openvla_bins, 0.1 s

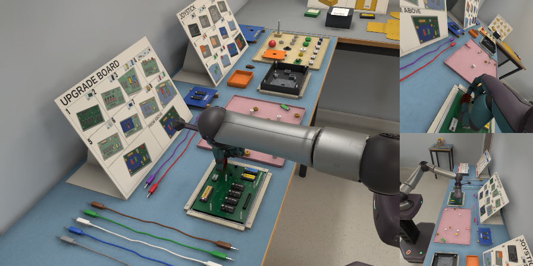R 65 86 1042, 3 82 57, 36 -54 76, 9, tips 18 30 106, 18 63 108, 6 45 63, -10 43 56, -22 42 51. Base. Camera 693, -3 -82 -57

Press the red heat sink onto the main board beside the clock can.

128 128 128 128 128 128 0 128 127 128 128 128 128 128 128 128 128 128 128 128 128 128 128 128 128
